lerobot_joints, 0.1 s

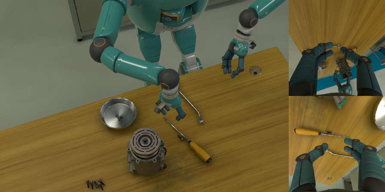R joints 112 57 -67 76 -85 96 11, 605 -179 150, -1 4 -100, -82 -57 -2, 40, tips 0 -31 145, 12 26 146, -12 26 146. L joints 134 78 -100 126 89 -50 -91, 497 105 160, 34 -34 -88, 94 21 28, 18, tips 0 18 145, 12 -17 147, -12 -17 147. Torso joints 375. Camera 1523 -479 1729, -54 12 -83, 28 96 -4
{"right_j1.pos": 111.6, "right_j2.pos": 56.5, "right_j3.pos": -67.3, "right_j4.pos": 76.4, "right_j5.pos": -85.3, "right_j6.pos": 96.2, "right_j7.pos": 10.7, "right_grip.pos": 32, "right_thumb_x.pos": 0.0, "right_thumb_y.pos": -31.4, "right_thumb_z.pos": 145.3, "right_index_x.pos": 11.5, "right_index_y.pos": 26.2, "right_index_z.pos": 146.4, "right_middle_x.pos": -11.5, "right_middle_y.pos": 26.0, "right_middle_z.pos": 146.5, "left_j1.pos": 134.5, "left_j2.pos": 77.7, "left_j3.pos": -100.5, "left_j4.pos": 126.0, "left_j5.pos": 88.7, "left_j6.pos": -49.6, "left_j7.pos": -91.2, "left_grip.pos": 14, "left_thumb_x.pos": 0.0, "left_thumb_y.pos": 17.7, "left_thumb_z.pos": 145.5, "left_index_x.pos": 11.5, "left_index_y.pos": -17.5, "left_index_z.pos": 147.1, "left_middle_x.pos": -11.5, "left_middle_y.pos": -17.0, "left_middle_z.pos": 146.9, "t1.pos": 374.6}

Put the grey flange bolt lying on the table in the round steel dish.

{"right_j1.pos": 109.7, "right_j2.pos": 50.6, "right_j3.pos": -69.8, "right_j4.pos": 71.8, "right_j5.pos": -89.4, "right_j6.pos": 92.9, "right_j7.pos": 7.8, "right_grip.pos": 25, "right_thumb_x.pos": 0.0, "right_thumb_y.pos": -30.4, "right_thumb_z.pos": 145.3, "right_index_x.pos": 11.5, "right_index_y.pos": 27.2, "right_index_z.pos": 146.4, "right_middle_x.pos": -11.5, "right_middle_y.pos": 27.0, "right_middle_z.pos": 146.5, "left_j1.pos": 134.5, "left_j2.pos": 77.7, "left_j3.pos": -100.5, "left_j4.pos": 126.0, "left_j5.pos": 88.7, "left_j6.pos": -49.6, "left_j7.pos": -91.2, "left_grip.pos": 14, "left_thumb_x.pos": 0.0, "left_thumb_y.pos": 17.6, "left_thumb_z.pos": 145.5, "left_index_x.pos": 11.5, "left_index_y.pos": -17.1, "left_index_z.pos": 147.0, "left_middle_x.pos": -11.5, "left_middle_y.pos": -17.1, "left_middle_z.pos": 146.8, "t1.pos": 374.6}
